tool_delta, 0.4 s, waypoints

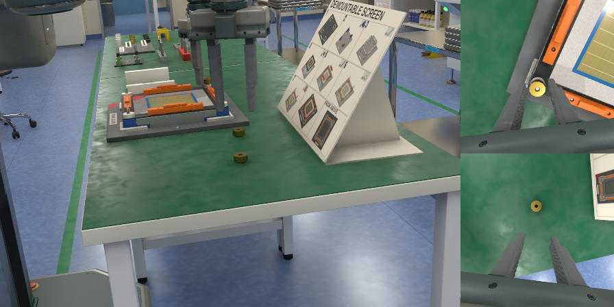R -8 255 995, 0 100 0, 97 0 -23, 46. L -86 319 1548, 0 100 0, -75 1 -66, 39. Base. Camera 385, -2 33 94, 100 7 0

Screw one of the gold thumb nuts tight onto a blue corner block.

L500500500500500446500
